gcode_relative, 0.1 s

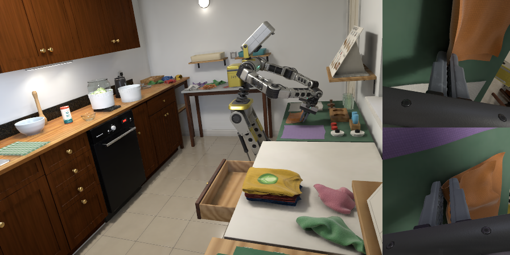R 443 -258 824, -43 2 -90, -90 -4 43, 10. L 429 -30 824, -37 -1 -93, -93 -3 37, 2. Base. Camera 567 -2294 1501, -41 86 -31, 91 39 -14

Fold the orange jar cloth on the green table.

T1 G91 G1 X0.3 Y0.3 Z1.2 A0.0 B0.0 C0.0 S5.1
T2 G91 G1 X1.1 Y-0.1 Z0.9 A0.0 B0.0 C0.0 S0.0
